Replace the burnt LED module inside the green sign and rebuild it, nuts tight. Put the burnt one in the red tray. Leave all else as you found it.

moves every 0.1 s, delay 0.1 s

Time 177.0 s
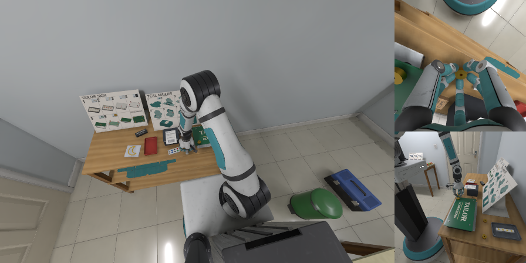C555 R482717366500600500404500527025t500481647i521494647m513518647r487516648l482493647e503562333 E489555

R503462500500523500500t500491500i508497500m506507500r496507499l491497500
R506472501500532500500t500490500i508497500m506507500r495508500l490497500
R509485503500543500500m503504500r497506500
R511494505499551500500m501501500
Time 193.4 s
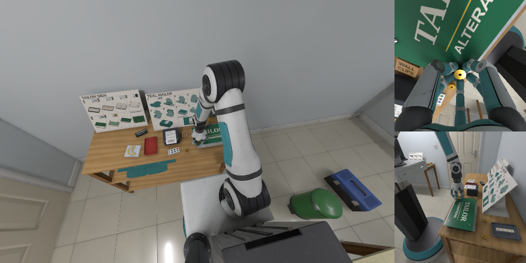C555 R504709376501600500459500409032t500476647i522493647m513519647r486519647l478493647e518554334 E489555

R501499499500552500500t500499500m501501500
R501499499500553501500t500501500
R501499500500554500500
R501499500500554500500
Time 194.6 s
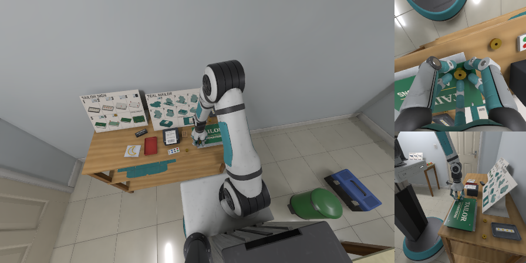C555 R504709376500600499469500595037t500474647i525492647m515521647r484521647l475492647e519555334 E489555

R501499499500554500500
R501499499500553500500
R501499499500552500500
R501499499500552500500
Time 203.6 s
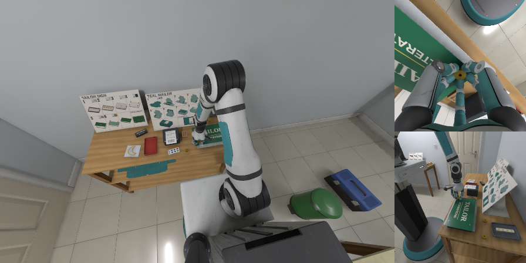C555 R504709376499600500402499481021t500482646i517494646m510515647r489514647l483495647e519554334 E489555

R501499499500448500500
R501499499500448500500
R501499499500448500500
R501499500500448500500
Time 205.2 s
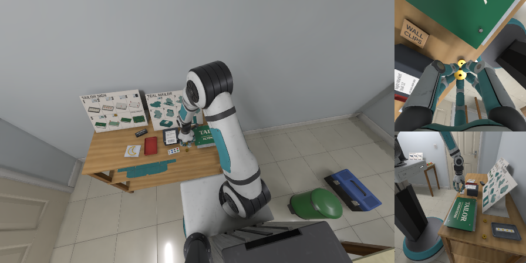C555 R476703368501600499474499403021t500482647i517494646m511515647r489514647l483495647e503553324 E489555

R443499481500522501500
R443499481500522501500
R444499482500522501500
R447499483500521501500i489504494m493489493l513503493
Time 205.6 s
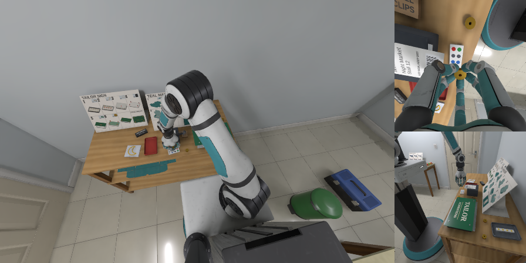C555 R454703361500600500447500415021t500482647i517494646m511515647r489514647l483495647e494556320 E489555

R456501486500517501500
R467504489500513501500
R481512493499509501500
R492519496499506501500
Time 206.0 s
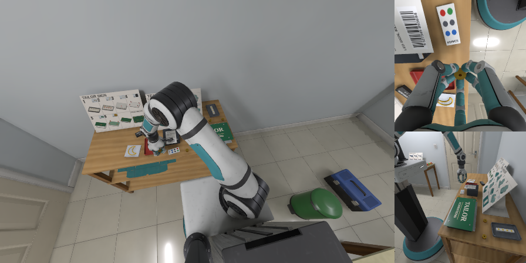C555 R434704355500600500427500431021t500482647i517494646m511515646r489514647l483494647e485561316 E489555

R498522499500504500500
R501522499
R501521499500502501500
R501521499500502501500
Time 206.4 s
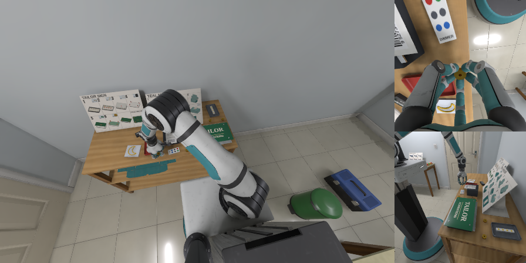C555 R432715354500600499423500437021t500482647i517494646m511515646r490514647l483494647e479570319 E489555

R502519500501502500500
R501515500
R501508499
R501501499500500501500
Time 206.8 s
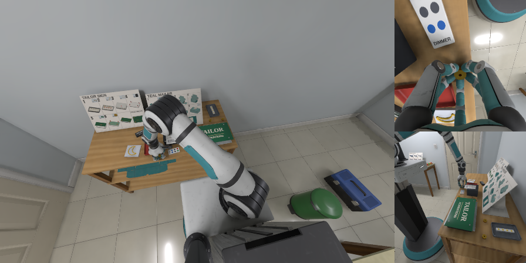C555 R432722354500600500421500439021t500482647i517494647m511515646r490514647l483494647e477574320 E489555

hold
hold
Rt500507496i492504496m494492495r506492495l510502495
Rt500502499i497501499m498497499r502497499l504501499
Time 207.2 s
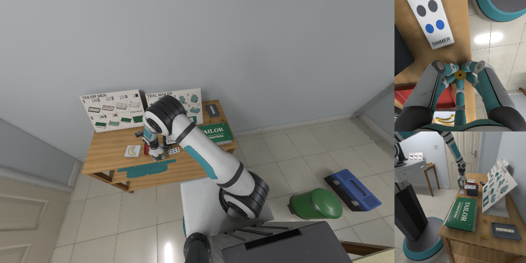C555 R432723354499600499421499439021t500481647i517494647m511515646r490514647l483494647e477575320 E489555

Rt500499500i501500500m500501500r500501500l499500500
R501498499
R501491499m500500499r500501499l499500499
R501483500t500499499i501500499m501500499r499500499
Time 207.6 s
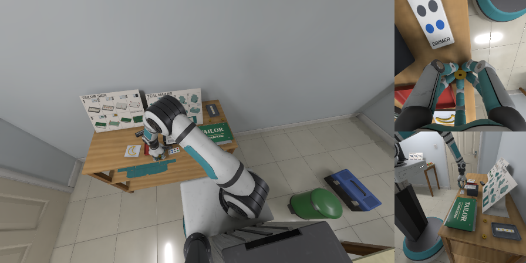C555 R432722354500600499421499439024t500480647i519493647m512516647r489516647l481494647e478574320 E489555

R501478500t500497500i503499500m502502500r498502500l497499500
R502479499t500493500i507498500m504506500r495506500l494498500
R501483499t500491500i509497500m506508500r494508500l491497500
R501486499t500492500i508498500r495507500l492497500
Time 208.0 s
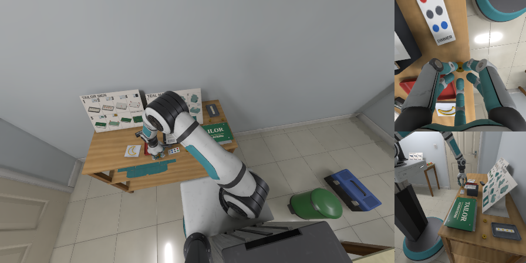C555 R432714354499600500421499439033t500475647i523492647m514520646r486519647l477493647e480568318 E489555

R501482500t500496500
R501478500
R501480499
R501487499
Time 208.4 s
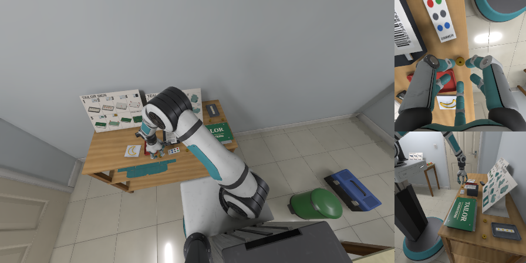C555 R432706354499600500421499439045t500469647i529490647m518525646r482525647l471491647e483563316 E489555

R501493499
hold
hold
hold
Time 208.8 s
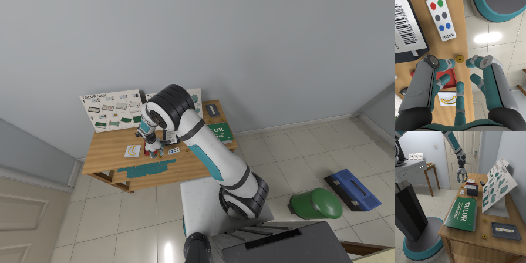C555 R432704354500600499421499439046t500469647i530490647m518525646r482525647l471490647e484562316 E489555

Rt500503500i500500501m500500501l500500501
Rt500514500i500501504m499500504r502499503l504503501
Rt500534496i499503507m500501508r504498507l503505505
Rt500545488i496505506m496496507r504499508l503507507
Rt500540483i495505504r505497504l502506506
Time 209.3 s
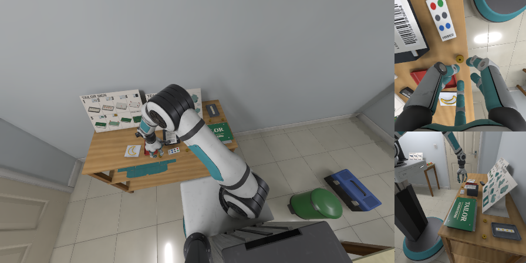C555 R432704354500600499421499439031t500493646i531492653m519527653r483525653l472494651e484562316 E489555

Rt500524487
Ri495503500m498497500r503497500
Rt500504497i498501500m499498500
Rm499499500
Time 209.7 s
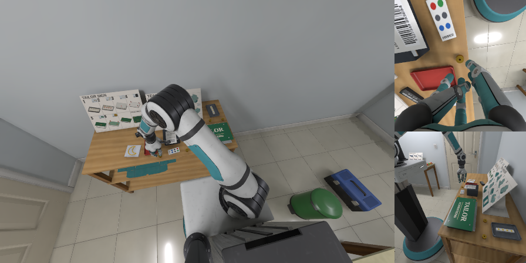C555 R432704354500600499421499439036t500524631i526496655m515522655r487523656l473498655e484562316 E489555

Rt500488508i508493500l493491501
hold
Rt500487508i510493501l492492500
Rt500485507i516494501l489494500
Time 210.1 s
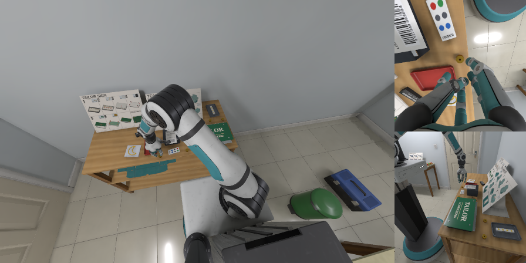C555 R432704354499600499421499439027t500513639i532490655m514521655r487522656l468490656e484562316 E489555

Rt500484507i517494501l487495500
Rt500483506i516495500l484495500
Rt500483505i516495499l483495500
Ri515495498l483494499
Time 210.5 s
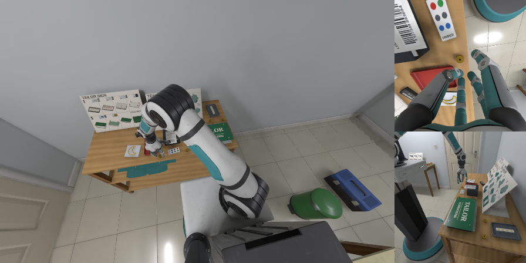C555 R432704354500600499421499439021t500495646i549484656m514521655r487522656l454485656e484562316 E489555

Rt500496499i515495497l484495498
Rt500502497i515495497l486495497
Rt500504496i516495496l486495496
Ri516495495l485495496
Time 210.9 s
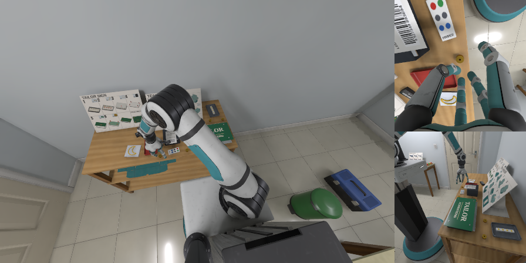C555 R432704354500600499421499439024t500490645i570477653m514521655r487522656l433478653e484562316 E489555

Rt500501499i514495495l485495495
Rt500499501i511496495l486496495 B499501500
Rt500496503l491497496 B496503500
B491507500
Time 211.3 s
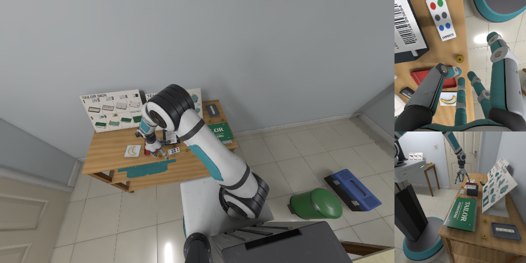C555 R432704354499600499421499439025t500490645i584473647m514521655r487522656l417473648e483562315 E489555

B486511500
B482514500
B478518500
B474521501
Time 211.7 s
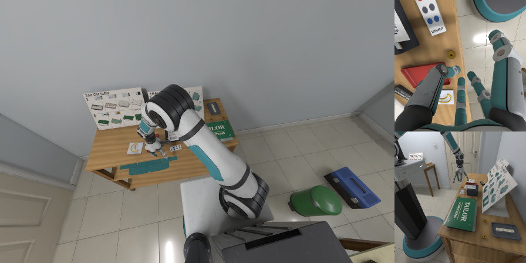C555 R432704354500600499421499439026t500488646i586472646m514521655r487522656l415472647e484562316 E489555

B470524501
B467526500
B464529500
B462531501
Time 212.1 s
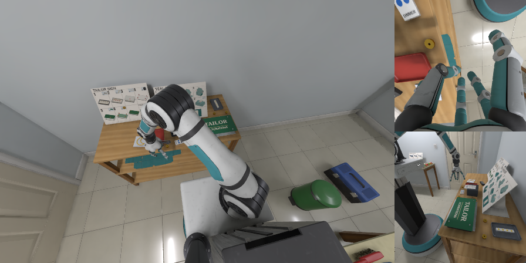C555 R432704354499600499421499439026t500488647i586472646m514521655r487522656l415472647e483562315 E489555

B459533501
B457534500
B456535500
B456535501
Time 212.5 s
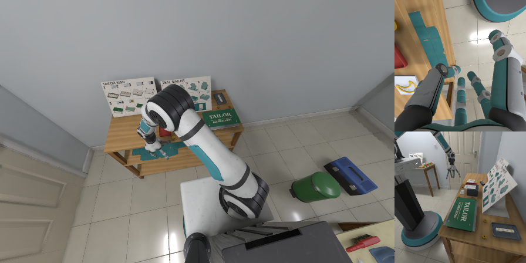C555 R432704354500600499421499439026t500488647i586472646m514521655r487522656l415472647e484562316 E489555

R501499500 B455536501
B455536500
B456535500
B457534501
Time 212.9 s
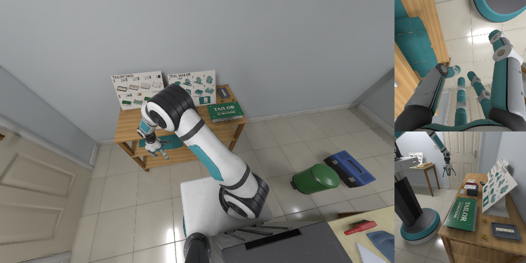C555 R432704354500600500421499439026t500488647i586472646m514521655r487522656l415472647e484562316 E489555

B459533501
B461531500
B464529500
B466527500
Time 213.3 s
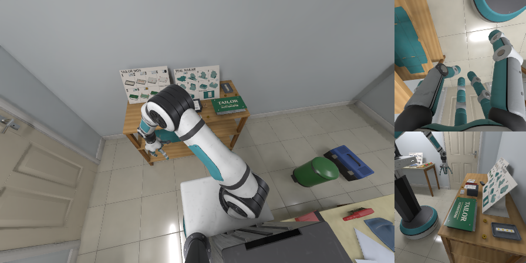C555 R432704354500600500421499439026t500488647i586472646m514521655r487522656l415472647e485562318 E489555

B470525500
B473522500
B477518501
B481514501
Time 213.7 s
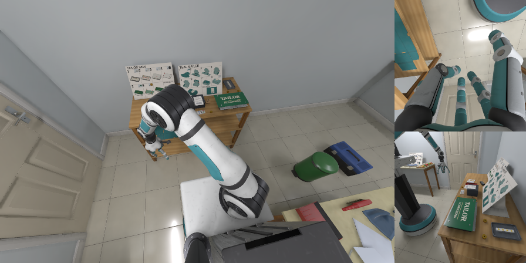C555 R432704354500600500421499439026t500488647i586472646m514521655r487522656l415472647e484562316 E489555

B486511500
B490508500
B495505500
hold
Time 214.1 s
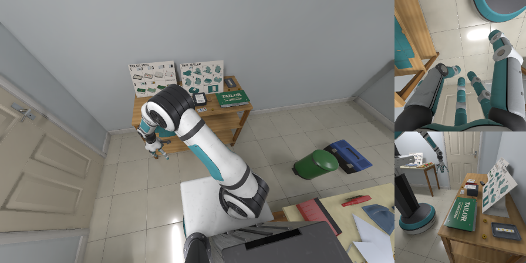C555 R432704354500600500421499439026t500488647i586472646m514521655r488522656l415472647e484562316 E489555

hold
hold
hold
hold
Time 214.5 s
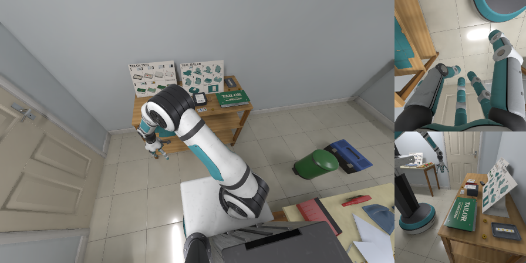C555 R432704354499600499421499439026t500488647i586472646m514521655r488522656l415472647e484562316 E489555

R501500499
R501502500e499504500
R501506500e500508500
R501509499e500512500
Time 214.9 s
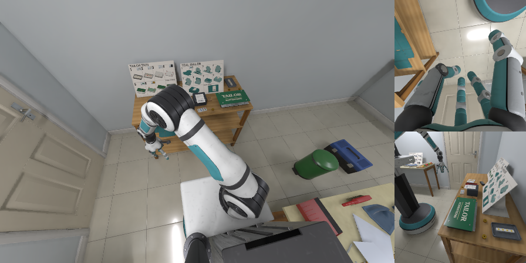C555 R432704354499600499421499439026t500488647i586472646m514521655r488522656l415472647e483562316 E489555

R501512499e500515500
R501516499e499518500
R502520499e499521501
R501523499e498523501
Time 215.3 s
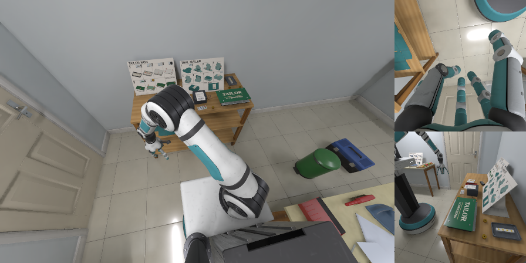C555 R432705354500600499421499439026t500488647i586472646m514521655r488522656l415472647e483562316 E489555

R501524499e497524501
R501521500e498522501
R502518500e499520500
R501518499e500520500
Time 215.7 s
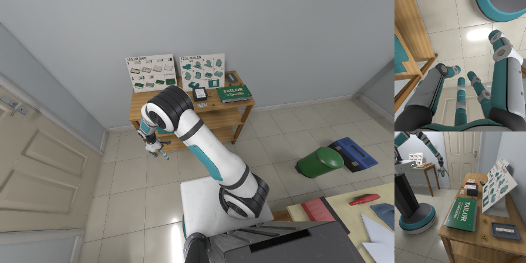C555 R432706354499600499421499439026t500488647i586472646m514521655r488522656l415472647e483563316 E489555

R501519499e499521500
R501518499e500520500
R501518499e500520500
R501520499e499522500
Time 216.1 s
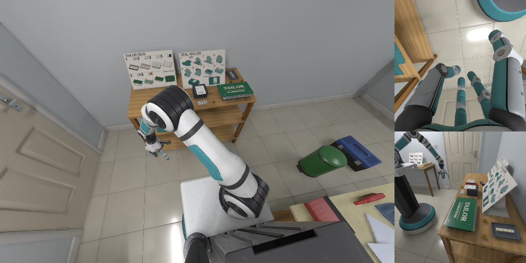C555 R432706354499600499421499439026t500488647i586472646m514521655r488522656l415472647e483562316 E489555

R501519499e499522500
R501519500e499522500
R501519500e500521500
R501521499e499522500
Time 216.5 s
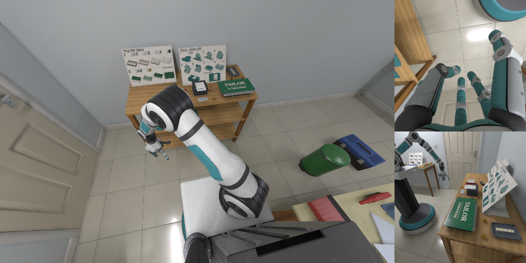C555 R432706354500600499421499439026t500488647i586472646m514521655r488522656l415472647e483562316 E489555

R501520499e499522500
R501519499e500521500
R501519500e499522500
R501519500e499522500
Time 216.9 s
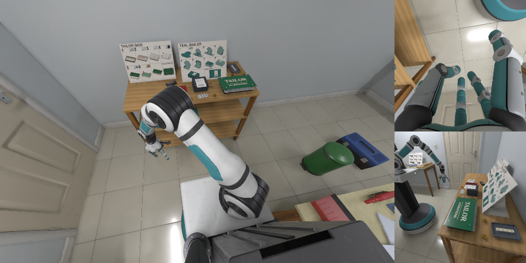C555 R432706354500600499421499439026t500488647i586472646m514521655r488522656l415472647e483563316 E489555

R501519499e500521500
R501520499e499522500
R501520499e499522500
R501520500e499522500
